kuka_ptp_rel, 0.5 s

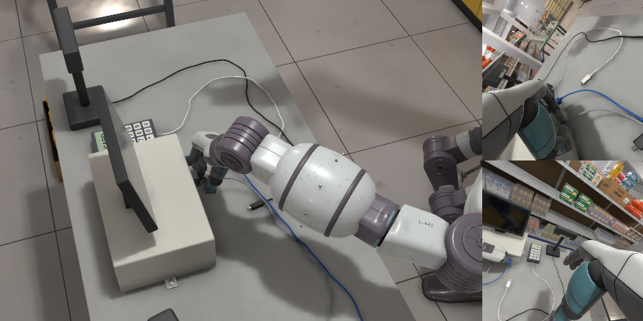R joints 147 17 -80 100 79 -98 81, 681 126 368, 0 0 -100, 100 0 0, 119, tips 21 -14 152, 30 130 154, 6 130 155. L joints 95 67 -55 97 90 -58 -45, 799 397 53, 31 14 -94, -46 89 -1, 3, tips 26 -41 134, 27 -72 135, 9 -56 78. Torso joints 334. Camera 625 1269 1152, 6 -65 -76, -100 -8 -1

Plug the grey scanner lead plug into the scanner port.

R: PTP_REL {A1 0.02, A2 0.04, A3 0.02, A4 0.07, A5 0.02, A6 -0.02, A7 0.04}
L: PTP_REL {A1 -0.01, A2 -0.01, A3 0.02, A4 -0.08, A5 0.02, A6 0.00, A7 -0.09}
L: GRIP(0.0)
